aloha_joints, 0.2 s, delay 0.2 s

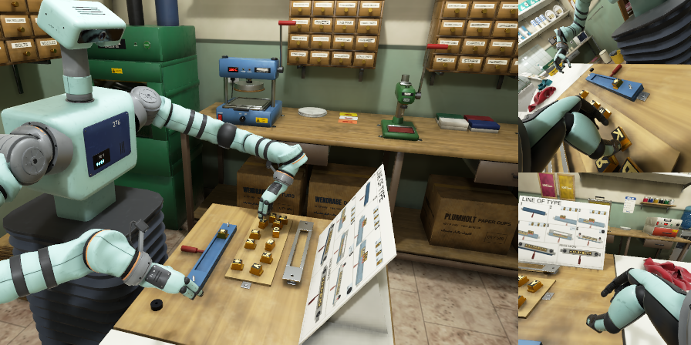R joints 7 70 -19 131 50 -54 104, 423 -246 100, 20 59 -78, 95 -31 0, 22, tips 13 15 104, 13 63 105, 6 36 62. L joints 56 41 -45 70 135 -108 -37, 483 172 53, -16 5 -99, 27 96 0, 18, tips 12 -18 105, 13 -60 105, 5 -37 62. Torso joints 293. Base. Camera 705 -784 631, -23 89 -40, 97 25 1
[0.983, 0.717, -0.785, 1.216, 2.365, -1.892, -0.644, 0.22, 0.012, -0.018, 0.105, 0.013, -0.060, 0.105, 0.005, -0.037, 0.062, 0.119, 1.223, -0.340, 2.293, 0.873, -0.942, 1.816, 0.27, 0.013, 0.015, 0.104, 0.013, 0.063, 0.105, 0.006, 0.036, 0.062, 0.293, 0.000, 0.000, 0.000]

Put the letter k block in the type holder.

[0.947, 0.694, -0.782, 1.190, 2.322, -1.866, -0.693, 0.22, 0.013, -0.018, 0.105, 0.012, -0.061, 0.105, 0.005, -0.037, 0.063, 0.120, 1.223, -0.340, 2.293, 0.873, -0.942, 1.817, 0.28, 0.013, 0.015, 0.104, 0.013, 0.063, 0.105, 0.006, 0.036, 0.062, 0.293, 0.000, 0.000, 0.000]
